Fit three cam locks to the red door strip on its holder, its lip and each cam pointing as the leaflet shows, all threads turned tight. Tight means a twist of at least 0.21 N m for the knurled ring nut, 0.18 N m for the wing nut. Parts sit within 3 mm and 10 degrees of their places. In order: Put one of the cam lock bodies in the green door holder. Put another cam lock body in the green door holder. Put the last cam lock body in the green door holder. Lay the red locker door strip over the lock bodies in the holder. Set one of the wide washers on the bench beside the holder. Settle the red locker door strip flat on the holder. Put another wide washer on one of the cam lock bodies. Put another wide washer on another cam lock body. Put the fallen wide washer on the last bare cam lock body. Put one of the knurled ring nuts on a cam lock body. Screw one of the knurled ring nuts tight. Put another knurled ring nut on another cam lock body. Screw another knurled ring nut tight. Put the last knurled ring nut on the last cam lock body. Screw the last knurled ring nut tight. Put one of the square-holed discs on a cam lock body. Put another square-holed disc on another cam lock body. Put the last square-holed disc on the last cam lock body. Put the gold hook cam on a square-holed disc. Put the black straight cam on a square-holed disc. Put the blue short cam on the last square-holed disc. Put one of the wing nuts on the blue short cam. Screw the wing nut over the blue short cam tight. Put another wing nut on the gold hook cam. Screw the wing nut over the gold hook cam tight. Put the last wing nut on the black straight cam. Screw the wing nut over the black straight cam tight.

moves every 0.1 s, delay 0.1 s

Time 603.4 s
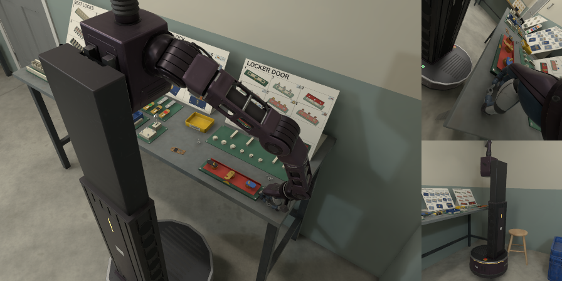C543 R552748431500600500430500572015t514520590i514558592m505537562r492534555l482532550e543645412

Rt499502499i500497498m500500498r500500498l501500498
Rt500503499m500500497
Rt501505499i501496499r500500497
Rm500500497l501500498
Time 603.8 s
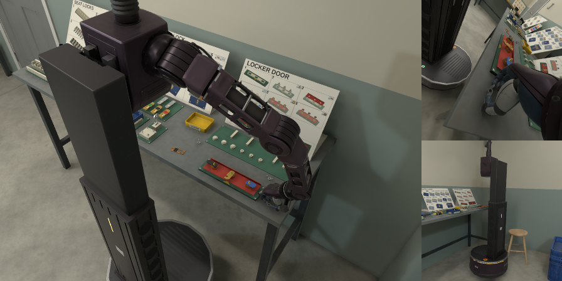C543 R552748431500600500430500572014t514520590i514557591m505537560r492534554l482532549e543645412

Ri501495499r500500498
Rm500500497r500500498l500500498
Rr500500498l500500498
R499498501
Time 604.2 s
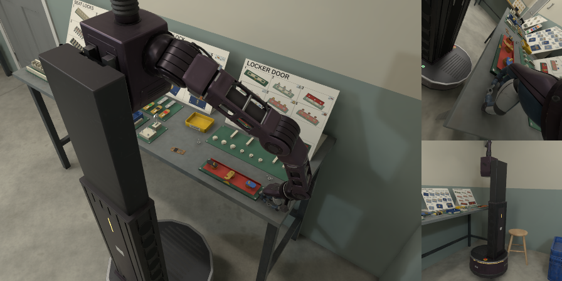C543 R552748431500600500430500572013t514521591i515557591m505537556r492534551l483533546e543645412

R499494501m500501498r499500498l500501499
R499489500499499500500
R498481501499496500500
R498474502500491500500
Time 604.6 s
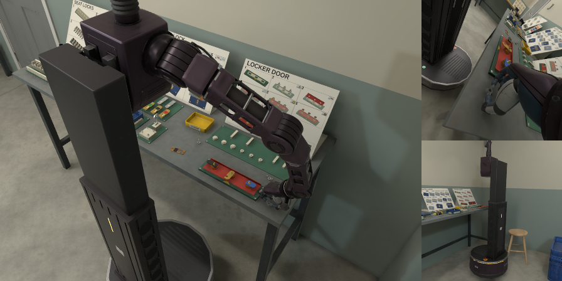C543 R551743431500600499428500569014t515521591i515557592m505538554r491534549l482533545e545640409

R495473505500481500500r500501499l500501499
R492477509500470500500
R489483513500464500500
R488489514500462501500
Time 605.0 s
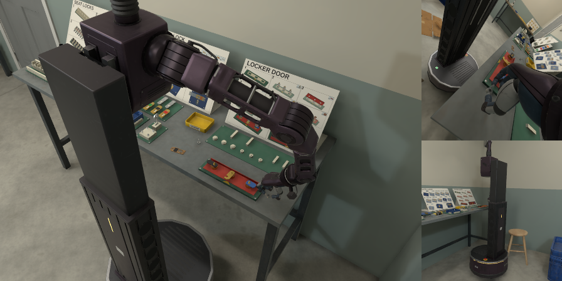C543 R549735434501600500409501541014t515521591i515557592m505538554r491535549l482534544e549631411

R487493515499461501500
R487496515499461500500e504502523
R487498515500461500500e502503521
R486499515500461500500e501506521
